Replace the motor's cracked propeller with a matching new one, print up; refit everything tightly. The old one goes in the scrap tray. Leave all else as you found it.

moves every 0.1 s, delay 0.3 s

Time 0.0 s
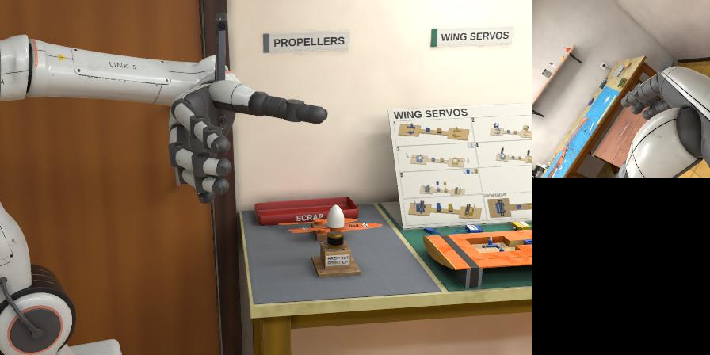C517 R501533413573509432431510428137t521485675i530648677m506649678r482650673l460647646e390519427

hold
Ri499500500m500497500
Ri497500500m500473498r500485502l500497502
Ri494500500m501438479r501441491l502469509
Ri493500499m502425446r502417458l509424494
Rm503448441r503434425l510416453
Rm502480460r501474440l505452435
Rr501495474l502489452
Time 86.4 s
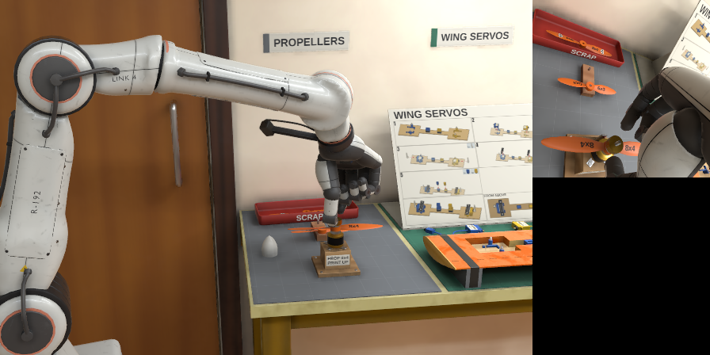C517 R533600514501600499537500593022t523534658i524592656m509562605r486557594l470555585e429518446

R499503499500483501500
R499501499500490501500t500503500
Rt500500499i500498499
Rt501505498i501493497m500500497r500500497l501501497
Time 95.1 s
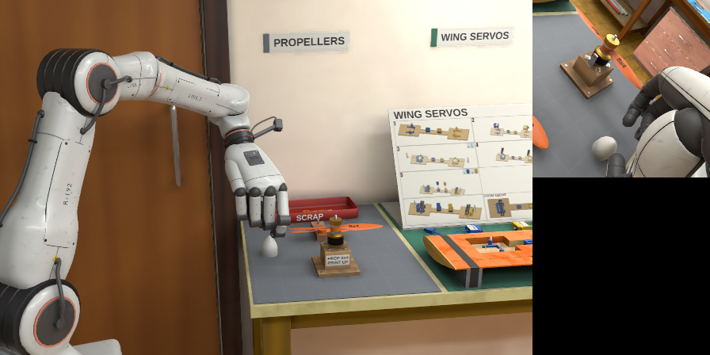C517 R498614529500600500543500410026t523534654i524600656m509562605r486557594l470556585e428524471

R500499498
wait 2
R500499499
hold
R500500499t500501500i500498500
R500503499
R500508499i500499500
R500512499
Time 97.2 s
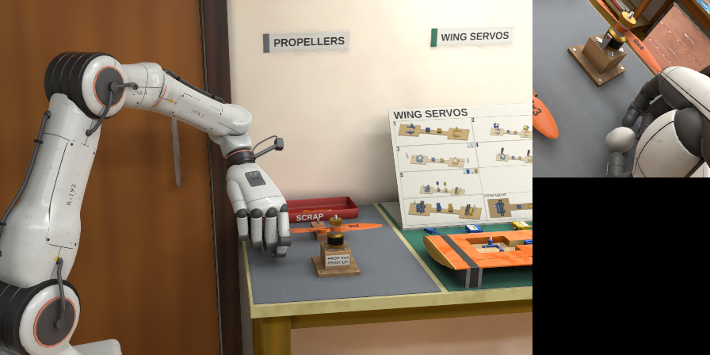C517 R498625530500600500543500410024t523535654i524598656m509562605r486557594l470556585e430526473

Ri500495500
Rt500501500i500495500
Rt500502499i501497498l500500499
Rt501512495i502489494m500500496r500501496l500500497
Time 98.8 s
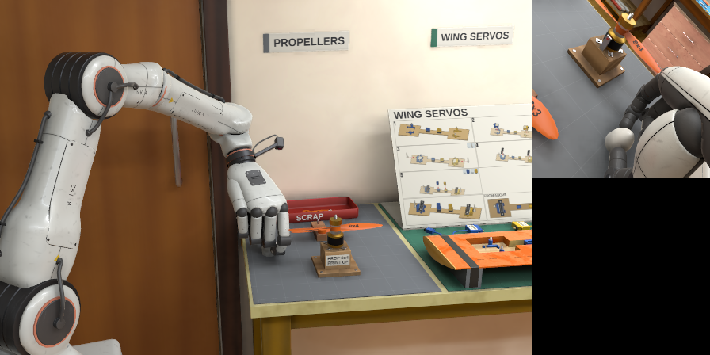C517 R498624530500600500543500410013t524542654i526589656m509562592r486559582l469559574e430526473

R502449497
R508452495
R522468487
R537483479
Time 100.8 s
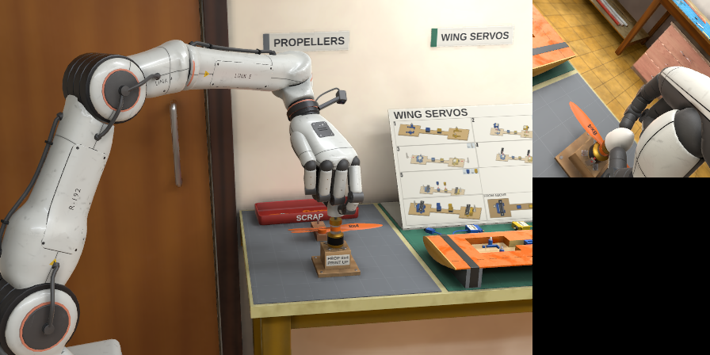C517 R531597512500600500543500410014t524542654i526589656m509564589r485560580l469559573e439526467

hold
hold
hold
R499499499
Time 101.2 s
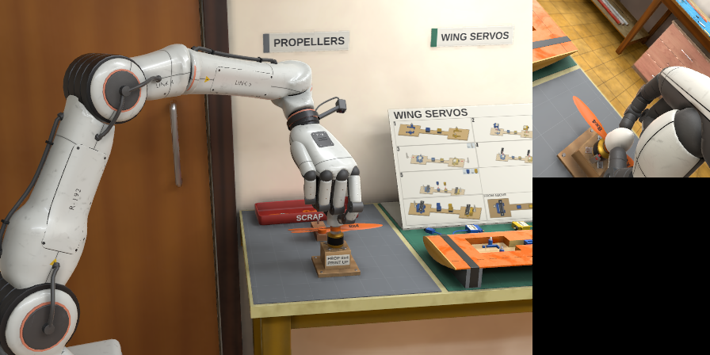C517 R531601512500600500543500410014t524542654i526589656m509564589r485560580l469559573e439526467

R499501499t505524489r500501499
R500502499
R500504499
R499504499
R499506499
R500508499
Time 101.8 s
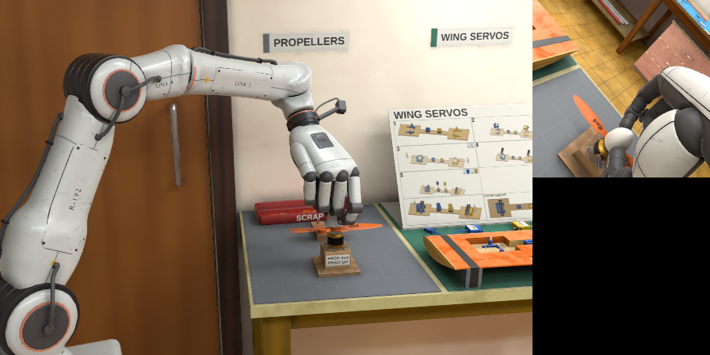C517 R531602512500600500543500410014t525542654i526589656m509564589r486561579l469560573e439526467

R500510499
R500511499t502523490
R500513499
R500515499
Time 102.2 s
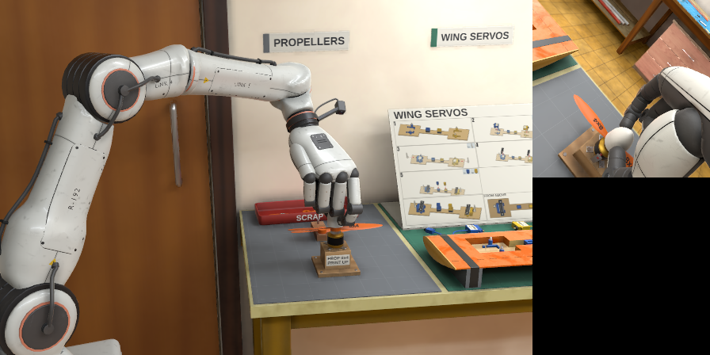C517 R531602512501600500543500410014t525542654i525589656m509564589r486561579l469559573e439526467

R500517499
R500518499
R500519500
hold
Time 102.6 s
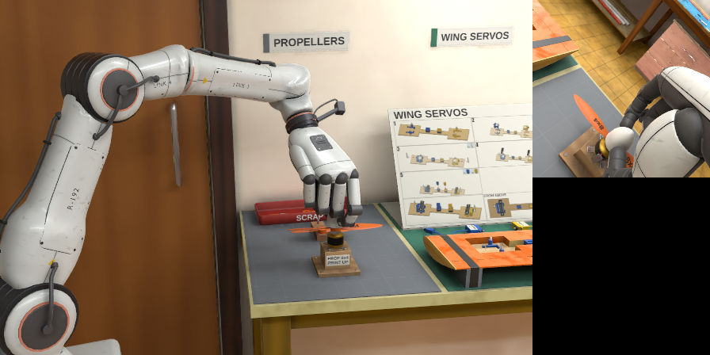C517 R531603512502600501543500410015t525541653i525589655m509564589r486561579l469559573e439526467

hold
R500500500499500501500
hold
hold
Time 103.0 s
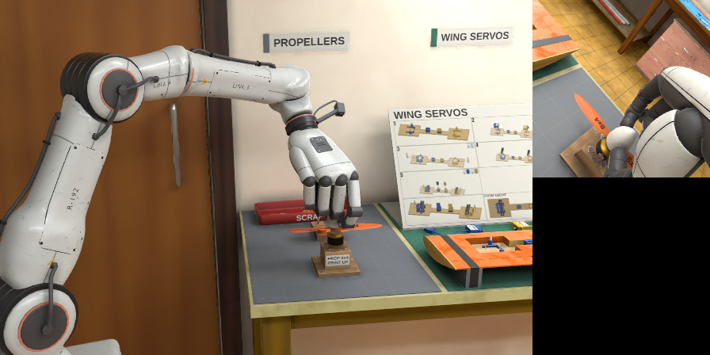C517 R531603512502600501543500410015t525541652i526589654m509564589r486561579l469559573e439526467

hold
hold
hold
R499500499499500501500
R499498499
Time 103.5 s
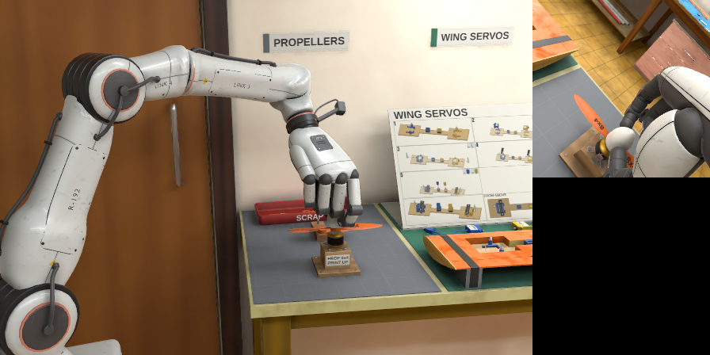C517 R531602512501600501543500410014t524542654i526589656m509564589r486561579l469559573e439526467

R500498499
hold
hold
R499498499
R499497499
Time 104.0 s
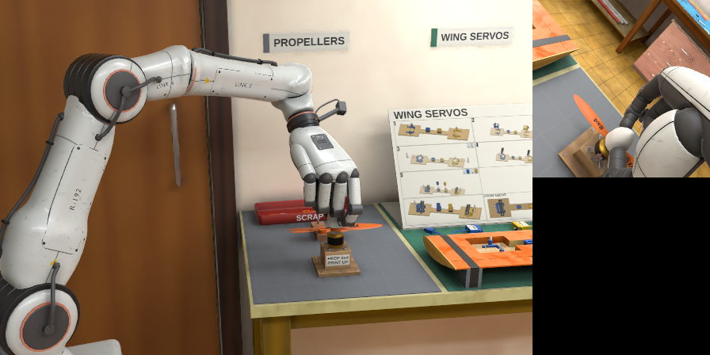C517 R531602512500600500543500410014t524542654i526589656m509564589r486561579l469559573e439526468

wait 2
Rt502518492i503483491
Rt501506498i501494498
R500499499t500499500i500501500
R500497499
R499484499t500499500
R498469498t500498500i500501500
R494464496502500497500t499495500i499505500m500499503r500499502l500499502
R489467493504500493500t499491502i498511500m500499508l500500504
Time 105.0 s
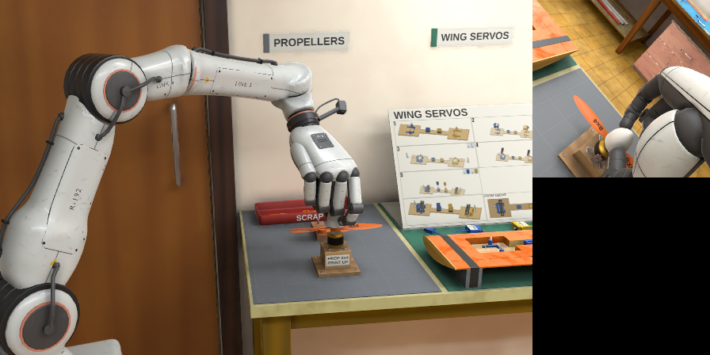C517 R531601512501600500543500410016t524540655i526591657m509564589r486561579l469559573e439526468

R485471491507500488500t495488511i496514510m500499508r500497508l500499505
R483476489508500486500t496490515i497510513m500500509r500498506l501497508
R481479489508500485500m500499508l502497505
R481480489508500485500t500497505i500503505m500499507r500500503l501498504
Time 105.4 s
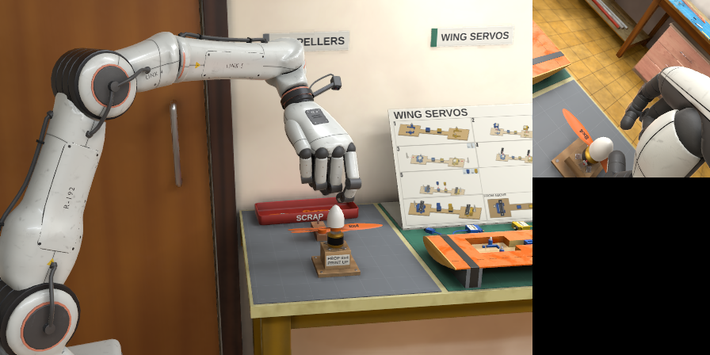C517 R530590512504600502543500410021t524537655i525594657m509564591r486560581l468559574e434523463

R482482490508500487500t500500501r500500503l501500503
R486486492506500490500t501499500i500502501r500500503
R493492495503500495500r500500503l501500502
R498498498501500499500r500500503
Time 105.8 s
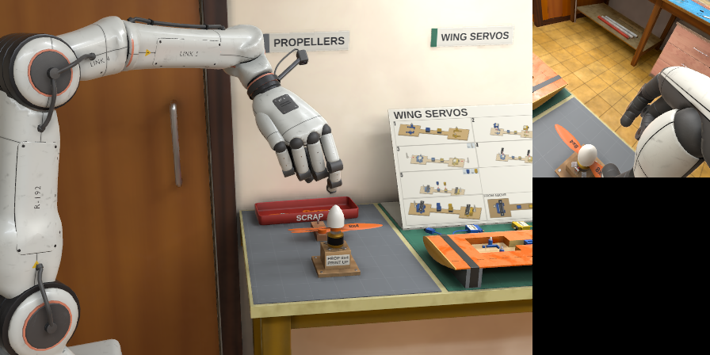C517 R523578507528595516544502410039t520525670i522607670m509562604r486558588l469556582e418517448

hold
R500500499r500499502
hold
hold
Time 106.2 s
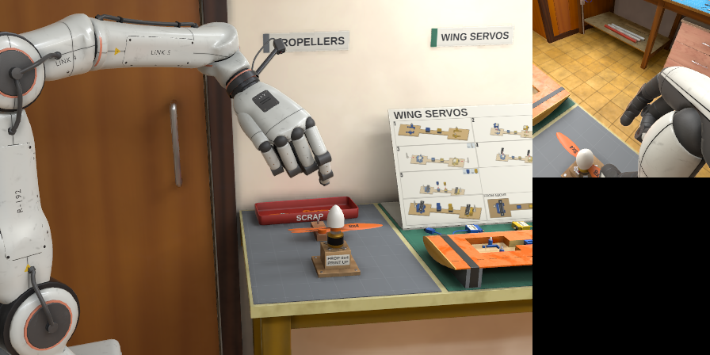C517 R520574506537590522544504410041t521524670i522609671m509562605r486558592l470556585e411516440

hold
hold
hold
hold
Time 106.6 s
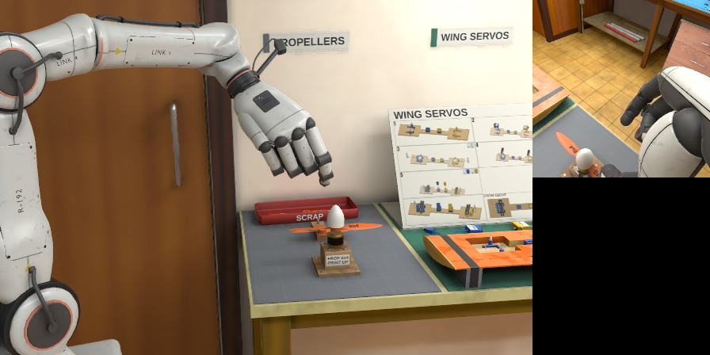C517 R520574506537591522544504410041t521524670i522609671m509562605r486557594l470556585e411516441

hold
hold
hold
hold
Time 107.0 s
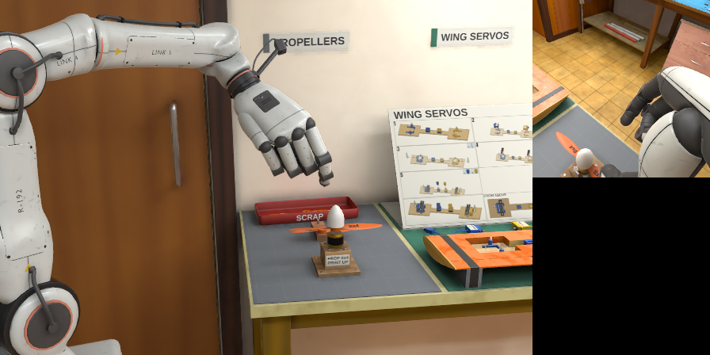C517 R520574506537591521544504410041t521524670i522609671m509562605r486557594l470556585e411516441

done
